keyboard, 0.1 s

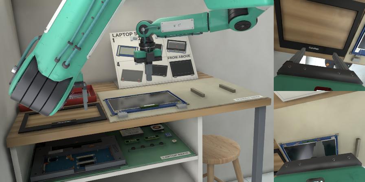R 35 264 1172, 0 100 -1, 97 0 25, 0. L -247 287 886, -1 100 1, 97 0 26, 97. Base. Camera 342, -2 26 96, 100 7 0

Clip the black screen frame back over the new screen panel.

L> a8 s2
